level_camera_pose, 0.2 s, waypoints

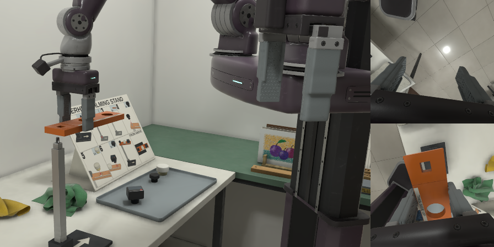R -238 223 899, 0 100 -1, -90 0 44, 55. L 123 75 459, 0 100 1, 26 1 -96, 94. Base. Camera 1333, 1 23 97, 100 -4 0
R440556475500600499410500544055 L531519365500600501526501404094 B500500500

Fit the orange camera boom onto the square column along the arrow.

R438557477500600500410500544045
